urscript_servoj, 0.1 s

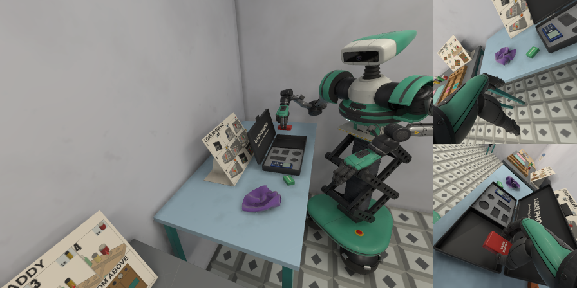R joints -15 41 39 139 78 -92 -23, 331 -309 127, -1 0 -100, 75 66 -1, 34, tips 15 20 124, 24 69 125, 6 69 125, -10 43 56, -22 41 51. L joints 66 91 -62 126 80 -51 14, 449 296 134, 0 1 -100, -91 41 0, 96, tips 15 12 123, 21 -106 124, 4 -106 125, -13 -107 122, -28 -104 102. Torso joints 230. Base. Camera 1069 761 669, -21 -87 -44, -94 29 -15
servoj([-0.2663, 0.7161, 0.6844, 2.4315, 1.3552, -1.6053, -0.3974]) # right
rq_move(164) # right
set_thumb([0.015, 0.020, 0.124]) # right
set_index([0.024, 0.069, 0.125]) # right
set_middle([0.006, 0.069, 0.125]) # right
set_ring([-0.010, 0.043, 0.056]) # right
set_little([-0.022, 0.041, 0.051]) # right
servoj([1.1597, 1.5942, -1.0776, 2.2005, 1.3906, -0.8901, 0.2432]) # left
rq_move(0) # left
set_thumb([0.015, 0.012, 0.123]) # left
set_index([0.021, -0.106, 0.124]) # left
set_middle([0.004, -0.106, 0.125]) # left
set_ring([-0.013, -0.107, 0.122]) # left
set_little([-0.028, -0.104, 0.102]) # left
set_torso([0.230])
set_base([0.000, 0.000, 0.0000])

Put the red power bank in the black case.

servoj([-0.0873, 0.8529, 0.3811, 2.3932, 1.2954, -1.4882, -0.2709]) # right
rq_move(203) # right
set_thumb([0.017, 0.045, 0.118]) # right
set_index([0.022, 0.056, 0.122]) # right
set_middle([0.006, 0.057, 0.121]) # right
set_little([-0.021, 0.041, 0.051]) # right
servoj([1.1594, 1.5946, -1.0779, 2.1999, 1.3921, -0.8888, 0.2421]) # left
set_base([0.000, 0.000, 0.0002])
